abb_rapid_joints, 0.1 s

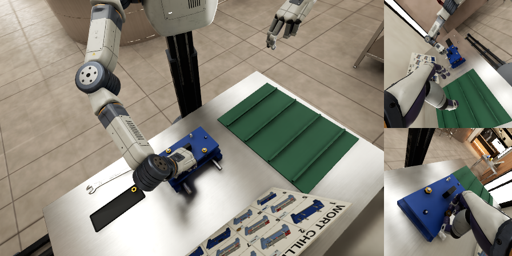R joints 67 23 -76 43 107 -91 -113, 589 -184 86, 0 0 -100, -63 78 0, 7, tips 17 31 106, 18 63 108, 7 43 74, -10 40 66, -22 39 59. L joints 107 83 -95 129 114 -64 -25, 388 243 347, 0 0 -100, -37 93 0, 70, tips 15 -5 125, 24 -89 125, 6 -89 125, -10 -40 66, -22 -40 59. Torso joints 839. Base. Camera 898 -171 745, -57 9 -82, 29 95 -10
T_ROB_R: MoveAbsJ [66.8,23.3,-76.4,43.5,106.7,-91.0,-113.0], vmax, fine, tool0;
T_ROB_R: g_MoveTo 6.9;
T_ROB_R: Set_thumb [17.5,31.1,106.3];
T_ROB_R: Set_index [17.7,62.7,107.9];
T_ROB_R: Set_middle [6.5,43.3,74.2];
T_ROB_R: Set_ring [-9.6,40.4,65.6];
T_ROB_R: Set_little [-21.5,39.3,59.3];
T_ROB_L: MoveAbsJ [106.5,83.0,-94.7,128.6,113.6,-63.7,-24.7], vmax, fine, tool0;
T_ROB_L: g_MoveTo 69.8;
T_ROB_L: Set_thumb [14.7,-4.5,124.7];
T_ROB_L: Set_index [23.6,-89.5,125.4];
T_ROB_L: Set_middle [6.3,-89.2,125.4];
T_ROB_L: Set_ring [-9.7,-40.4,65.8];
T_ROB_L: Set_little [-21.8,-39.5,59.2];
Set_torso [839.0];
Set_base [0.0,0.0,0.0];

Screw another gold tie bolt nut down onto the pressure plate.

T_ROB_R: MoveAbsJ [65.3,27.0,-75.2,49.0,107.8,-85.7,-104.4], vmax, fine, tool0;
T_ROB_R: g_MoveTo 4.7;
T_ROB_R: Set_thumb [17.4,32.1,106.3];
T_ROB_R: Set_index [18.5,60.0,107.9];
T_ROB_R: Set_middle [6.5,43.3,74.3];
T_ROB_R: Set_ring [-9.6,40.4,65.7];
T_ROB_R: Set_little [-21.3,39.1,58.7];
T_ROB_L: MoveAbsJ [106.5,83.0,-94.7,128.7,113.5,-63.6,-24.6], vmax, fine, tool0;
T_ROB_L: g_MoveTo 70.3;
T_ROB_L: Set_thumb [14.6,-4.6,124.8];
T_ROB_L: Set_index [23.6,-90.0,125.4];
T_ROB_L: Set_middle [6.2,-89.8,125.4];
T_ROB_L: Set_little [-21.6,-39.5,59.3];
Set_base [0.0,-0.1,0.0];
